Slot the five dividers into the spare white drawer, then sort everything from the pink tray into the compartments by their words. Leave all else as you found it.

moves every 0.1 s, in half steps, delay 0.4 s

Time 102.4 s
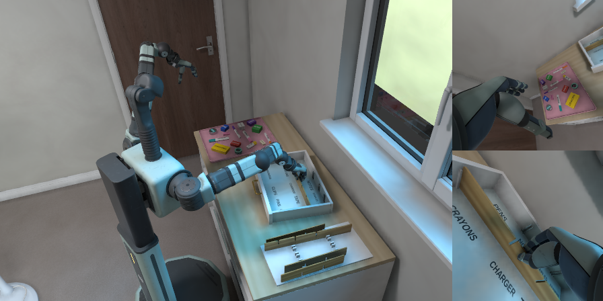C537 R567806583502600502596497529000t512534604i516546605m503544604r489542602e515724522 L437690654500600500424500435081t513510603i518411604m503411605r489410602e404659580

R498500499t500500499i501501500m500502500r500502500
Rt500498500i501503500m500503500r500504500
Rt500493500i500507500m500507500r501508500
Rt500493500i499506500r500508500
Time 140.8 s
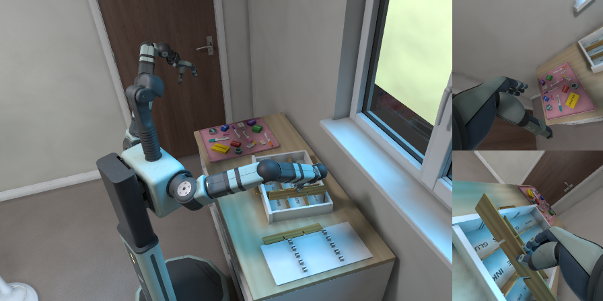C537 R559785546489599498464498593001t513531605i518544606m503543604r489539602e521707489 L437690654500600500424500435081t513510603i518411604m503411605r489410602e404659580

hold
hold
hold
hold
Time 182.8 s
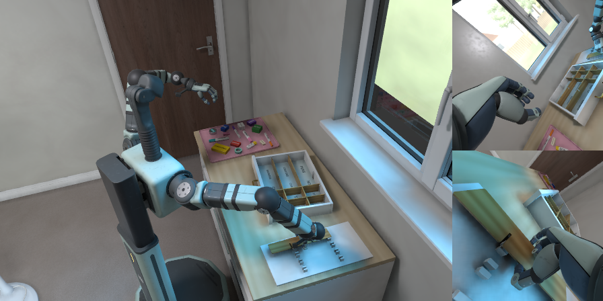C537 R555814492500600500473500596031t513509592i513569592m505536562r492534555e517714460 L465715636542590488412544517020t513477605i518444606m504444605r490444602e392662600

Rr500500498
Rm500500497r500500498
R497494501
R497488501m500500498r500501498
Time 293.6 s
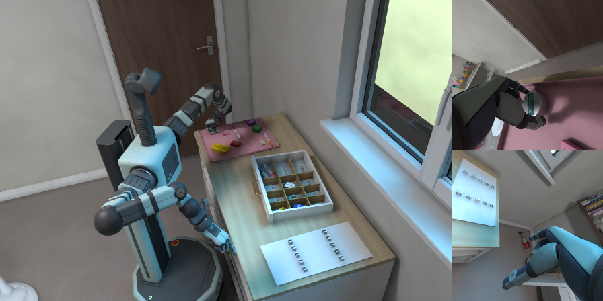C537 R477756445500600500587500451061t513489603i512590604m505537562r492534555e397696430 L453813716499600499589501455033t512492605i513429606m506463562r492466556e463714659

Lt501493499i501507499m500500499r500500498
Lt501490499i501512499m500500497
Lr500500497
L498494499t501488499i501513499m500500497
L498482499m500500497r500500498
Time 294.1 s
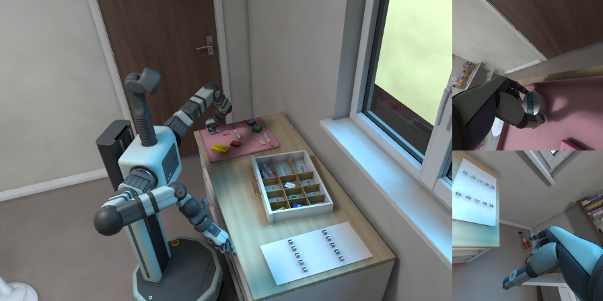C537 R477756445500600500587500451061t513489603i512590604m505537562r492534555e397696430 L453813716499600499589501455030t512490605i513430605m506463562r492466556e463714659

L498466499r500500498
L497442498m500500497r500500498
L500420496
L514410485500506500500t501487498m500500498r500500498
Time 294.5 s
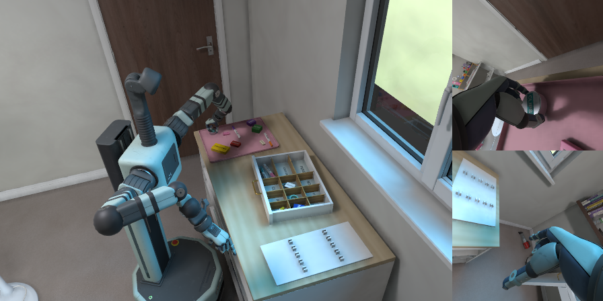C537 R477756445500600500587500451061t513489603i512590604m505537562r492534555e397696430 L453812716499600499589501455029t513489605i513432605m506463559r492466553e463712659

L531414472500512500500m500500498r500500498
L554442453499520502500
L572474438499526502500
L580494432500528500500m500499499r500499499
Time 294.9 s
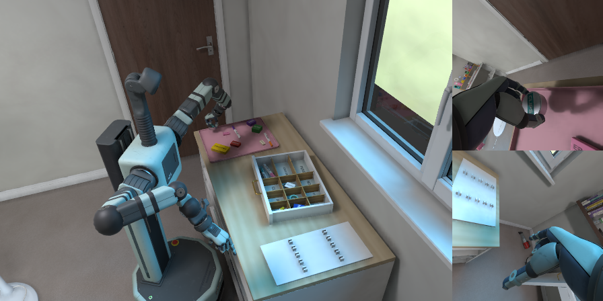C537 R477756445500600500587500451061t513489603i512590604m505537562r492534555e397696430 L453798716499600499589500455029t513490605i513433605m506463555r492466551e463699654

L581500430500530500500
L581500430500530500500
L579498431498528499500
L579498431498528499500r500499499
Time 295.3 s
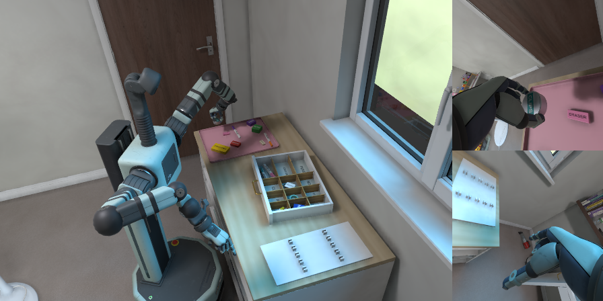C537 R477756445500600500587500451061t513489603i512590604m505537562r492534555e397696430 L467788705499600499580501440029t513489604i513432605m506463554r492466549e468690643

L581500430498530499500
L580500429501530498500
L578498428501530498500
L573498425498532499500
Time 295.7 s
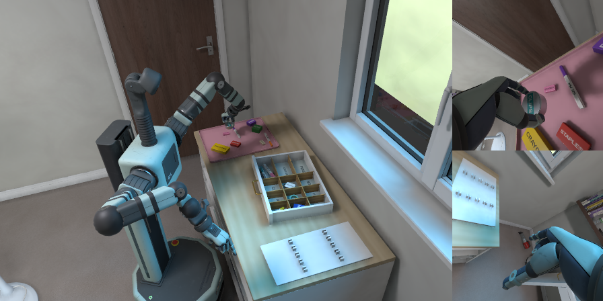C537 R477756445500600500587500451061t513489603i512590604m505537562r492534555e397696430 L485788689498600499565501424029t513489604i513432605m506462553r492465548e475688632

L568498422498532499500
L564500417498532499500
L559500412500534500500
L553498408500534500500
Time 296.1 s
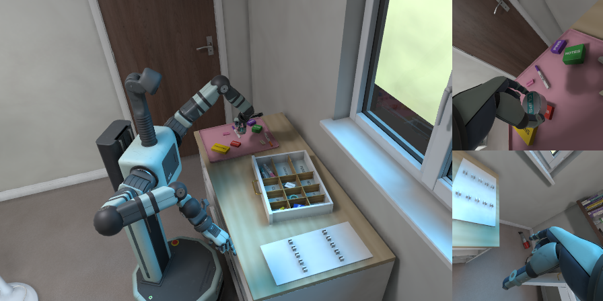C537 R477756445500600500587500451061t513489603i512590604m505537562r492534555e397696430 L503788674499600500546501411029t513489604i513432605m506462553r492464547e480688620

L547498405499534497500e505498433
L540498403499534497500
L532498400500536500500
L526498399500536500500
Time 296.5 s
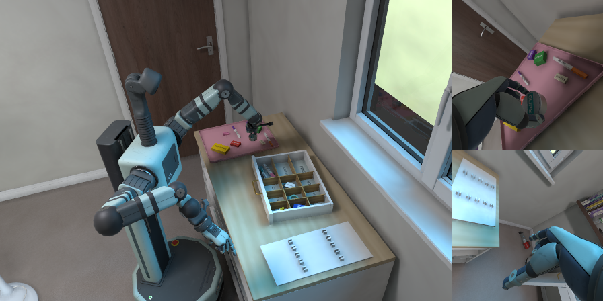C537 R477756445500600500587500451061t513489603i512590604m505537562r492534555e396696430 L517788655499600500521500402029t513489604i513432605m506462553r492464547e483688607

L519500397498534499500
L516500395498534499500
L510498394498536499500
L507498395498536499500
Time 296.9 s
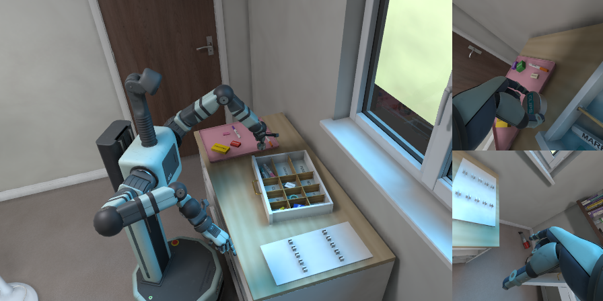C537 R477756445500600500587500451061t513489603i512590604m505537562r492534555e396696430 L526788633499600501494501400029t513489604i513432605m506462553r492464547e482686593

L506500396500534500500
L507500395500534500500
L507500395498534499500
L506504404498532499500e491510464
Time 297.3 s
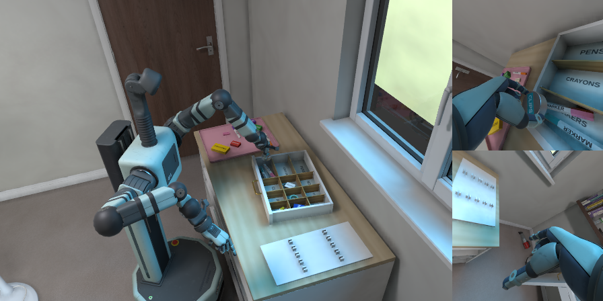C537 R477756445500600500587500451061t513489603i512590604m505537562r492534555e396696430 L530788609500600500468500405029t513489604i513432605m506462553r492464547e478685581

L505512417500528500500e501516475
L503522448499518502500e509524485
L501528479497508501500e515526498
L499520495e514518504
